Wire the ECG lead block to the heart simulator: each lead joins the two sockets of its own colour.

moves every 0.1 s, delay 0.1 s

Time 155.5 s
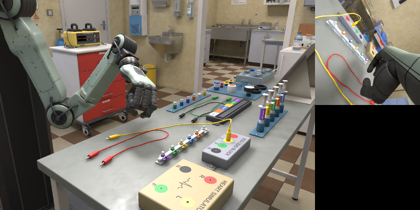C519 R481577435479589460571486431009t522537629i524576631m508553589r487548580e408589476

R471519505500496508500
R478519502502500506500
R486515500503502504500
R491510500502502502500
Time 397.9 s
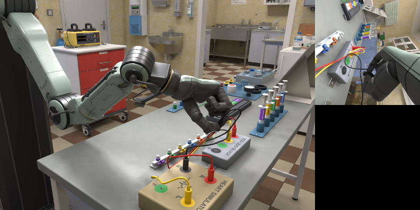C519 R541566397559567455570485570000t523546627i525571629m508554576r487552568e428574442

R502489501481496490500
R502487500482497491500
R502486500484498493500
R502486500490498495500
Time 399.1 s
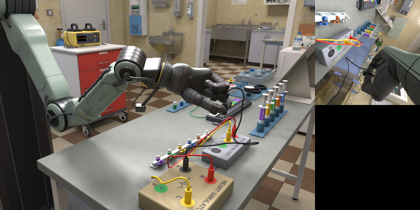C519 R544554397572536441563501577000t523546627i525571629m508554576r487552568e426577445

hold
hold
hold
hold
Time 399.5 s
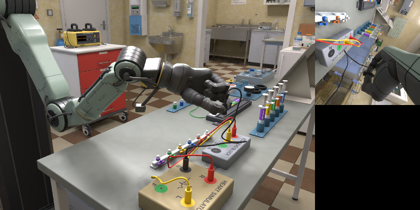C519 R544554397572536441563500577000t523546627i525571629m508554576r487552568e426577445

hold
hold
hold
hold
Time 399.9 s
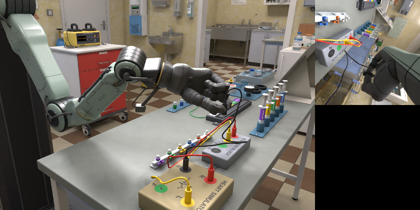C519 R544554397572536441563500577000t523546627i525571629m508554576r487552568e426577445

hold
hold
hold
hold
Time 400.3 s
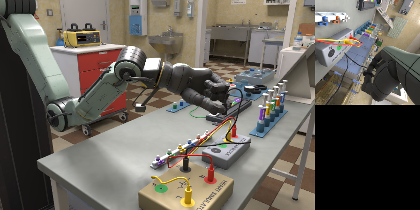C519 R544554397572536441563500577000t523546627i525571629m508554576r487552568e426577445

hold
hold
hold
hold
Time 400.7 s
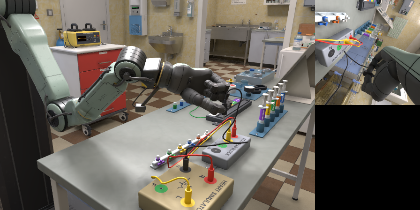C519 R544554397572536441563500577000t523546627i525571629m508554576r487552568e426577445

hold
R503501496501503500500
R506502492502507500500
R510506488502512499500
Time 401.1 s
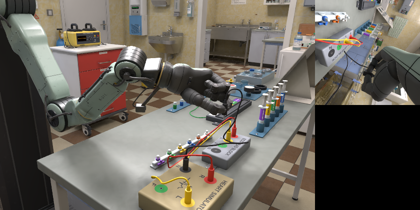C519 R544555395570537439566500575000t523546627i525571629m508554576r487552568e427577446

R512510487503517499500
R512516488503519499500
R510521490503518498500
R506525495503513498500
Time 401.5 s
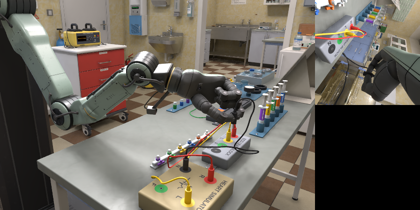C519 R549560389554539425582496557000t523546627i525571629m508554576r487552568e429577450

R502526500502508498500
R497523506502501498500
R492518512502495499500
R488513516502490499500
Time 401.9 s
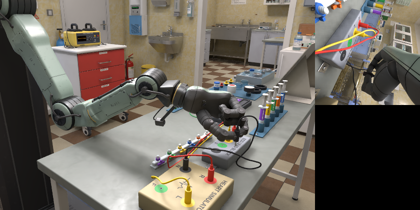C519 R549571390549541423586491550000t523546627i525571629m508554576r487552568e424580453

R486510518502487499500
R486506517502486499500
R488505514501487500500
R491503510500490500500
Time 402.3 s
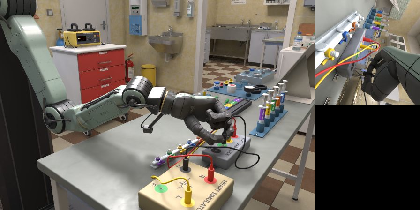C519 R543575398563542434575489565000t523546627i525571629m508554576r487552568e417584454

R494502507500494500500
R498501504500497500500
hold
hold
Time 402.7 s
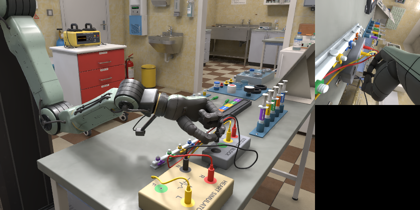C519 R541576401568542439570489571000t523546627i525571629m508554576r487552568e416584454

hold
R500502499501500501500
R500505499
R500507500500500501500
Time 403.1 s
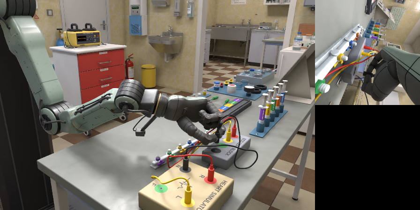C519 R542577401567543440570489571000t523546627i525571629m508554576r487552568e416584454

R500507500
R500506500
R500506500
hold
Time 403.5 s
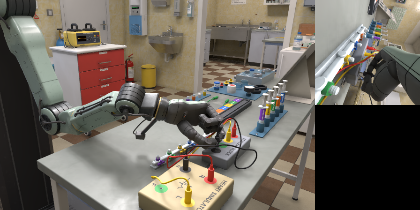C519 R542580401567543440570489571000t523546627i525571629m508554576r487552568e415584454

hold
hold
R500502500t502515492i503486493
R500503500t502518490i503482491
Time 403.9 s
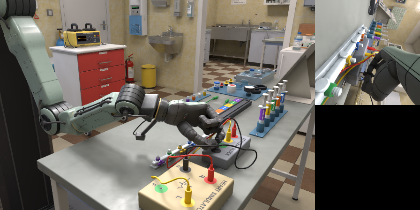C519 R542580401567543440570489571000t523546627i526571629m508554576r487552568e415584454

R500504500
R500505499t502519489i501481490
R500506499
R500507499
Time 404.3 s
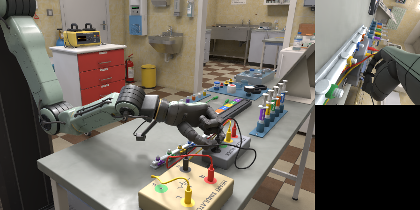C519 R542580401567543440570489571000t522547628i526571629m508554576r487552568e415585454

R500507499
R500507499
hold
hold
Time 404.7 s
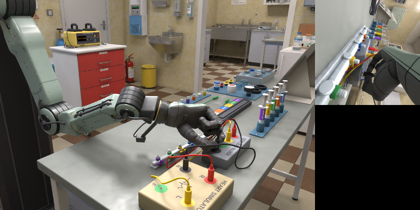C519 R542581401567543440570489571000t522547628i526571629m508554576r487552568e415585455

hold
R500505499t504523485i503478487
R499506498i504477486
R499507498t505524484
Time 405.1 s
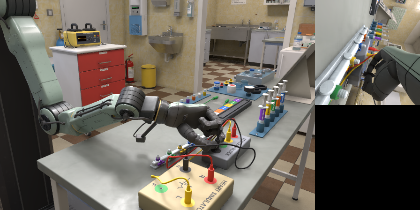C519 R542581401567543440570489571000t521547628i525571629m508554576r487552568e415585455

R500508498
R500510498
R500511498
R500513498
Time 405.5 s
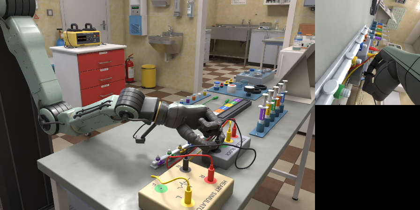C519 R541582400568542440570489571000t521547627i524571629m508554576r487552568e414585455

R500514498
R500514498
R500513498
R500513498
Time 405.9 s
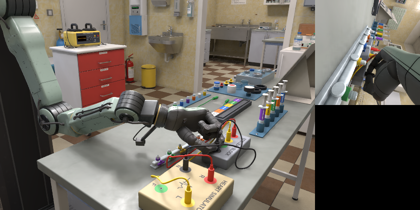C519 R541584401568542440570489571000t519548627i524571629m508554576r487552568e414585455

R500514498
hold
R500515498
hold
hold
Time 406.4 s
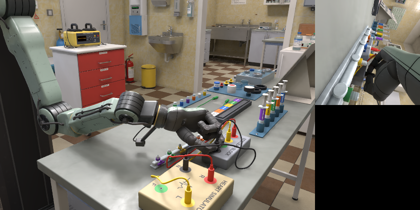C519 R541584401568542440570488570000t518548626i524572629m508554576r487552568e414585455

R500510498
R500505498
R501501499
R501498499
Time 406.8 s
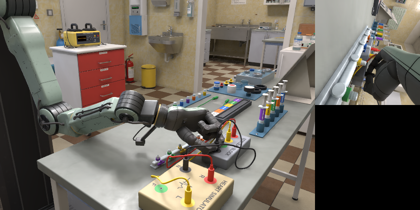C519 R541584401567543440570489570000t519548627i524571629m508554576r487552568e414585455

R501496499
R501495499
R500495499
hold
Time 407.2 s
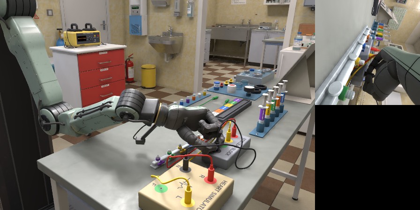C519 R542583401567543440570490571000t520547627i524571629m508554576r487552568e414585455

hold
R500498499t505521487i504479488m500500501r500499501
R500500499t503509494i502489494m500499506r500498505
R500501499t502495500i500501500m500499510r500499507
Rt502490502i499505501m500501509r500498509
R500501499t502490502i499506502m500500507r500498507
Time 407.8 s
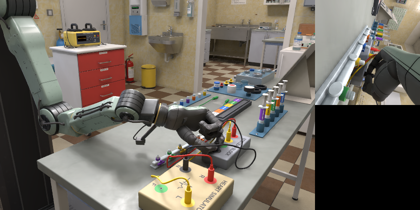C519 R542583401567543440570489571000t521544627i524572629m508553584r487550574e414585455

Rm500499504
Rt500498500
Ri500499500
hold
hold
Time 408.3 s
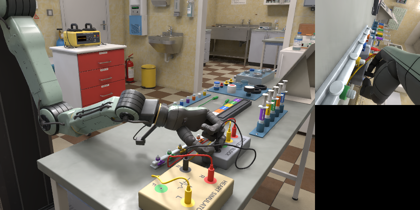C519 R542583400567543440570489571009t522536629i524576631m508552589r487548579e414585455

R498500502
R497499503
R495498505
R493497507
R488493512502500500500
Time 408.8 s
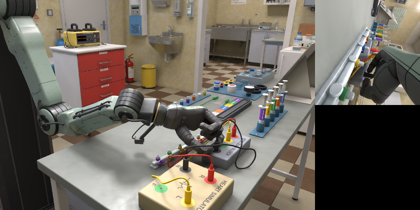C519 R540583402567543440570489571009t522536629i524576631m508552589r487548579e412586456

R483489519505501501500
R483482525510504503500
R487478528515506505500
R493478530518507505500
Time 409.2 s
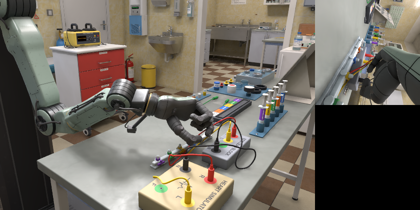C519 R533577411564552443573484566009t522536629i524576631m508552589r487548579e410587460

R499481531520508506500
R503483533519509506500
R505486535518509506500
R506489537518509505500
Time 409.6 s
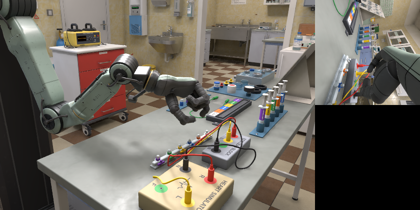C519 R532570426552572453582474550009t522536629i524576631m508552589r487548579e417585461

R507490538517509505500
R509492539516510505500
R510494540515510505500
R511496540515510505500
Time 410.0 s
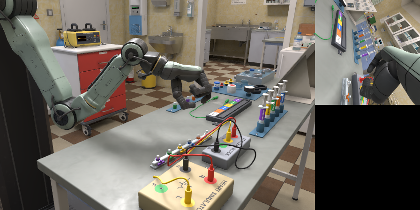C519 R535567443539585466591470530009t522536629i524576631m508552589r487548579e425582466

R511497540515510504500
R512498541514511504500
R513499542513511504500
R513501542512511503500
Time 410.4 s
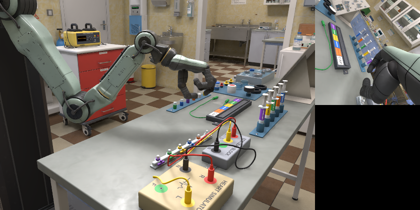C519 R539566462529594480596472508009t522536629i524576631m508552589r487548579e433578473

R513502542512511503500
R514502543512510503500
R514504543512510502500
R514505543511511502500
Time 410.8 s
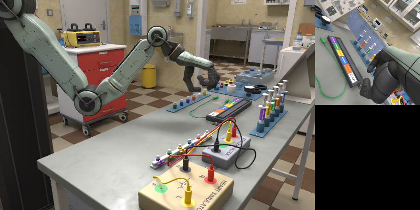C519 R545567482522597494597478487009t522536629i524576631m508552589r487548579e439574481

R514505543511511502500
R515506543511511501500
R515507542511511501500
R515508542510511501500
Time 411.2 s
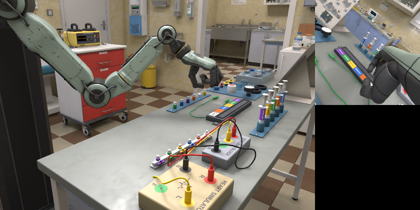C519 R551570501519598506593485467009t522536629i524576631m508552589r487548579e444570490

R516509542510512500500
R516511542510512500500
R516513541510511499500
R514515537509510499500
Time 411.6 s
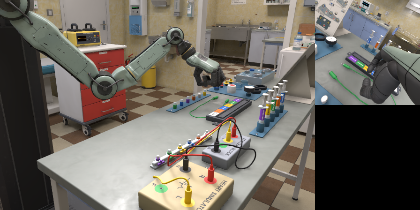C519 R558574521520596518586492449009t522536629i524576631m508552589r487548579e448564499

R512517532508509499500
R510518523506506499500
R507519516504503499500
R503516509
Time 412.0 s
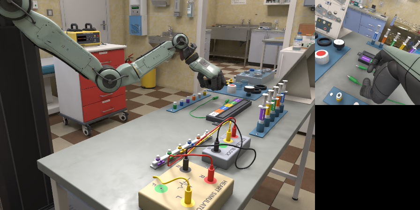C519 R564582534523594525579497439009t522536629i524576631m508552589r487548579e449561504

R501512504
hold
R500501499
hold
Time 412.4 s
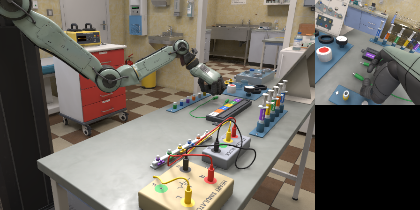C519 R564587536523594526579497439009t522536629i524576631m508552589r487548579e449562504

hold
R503507504500501500500
R506514508499501500500
R508516508
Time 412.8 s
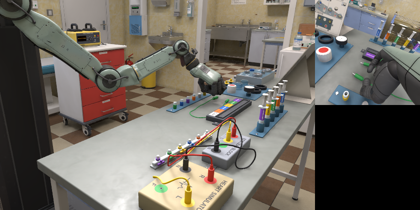C519 R565589537523594526578497438009t522536629i524576631m508552589r487548579e449561505

R507515507
R504511505
R502506503
R501502501
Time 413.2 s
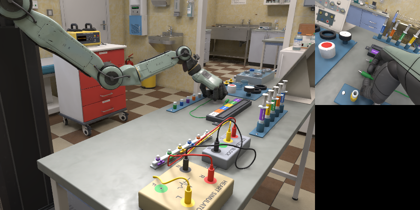C519 R568594539523594525578497438009t522536629i524576631m508552589r487548579e451559507

hold
hold
Rt500503500i500496500
Rt500504500i501495500
Rt500504500i501495500
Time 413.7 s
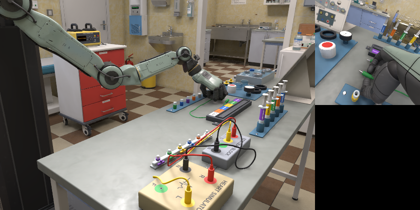C519 R568594540523594525579497438006t522538629i524573631m508552589r487548579e451559507

Ri501495500
Ri500495500
Rt499503500i500495500
Rt500501499i500498498
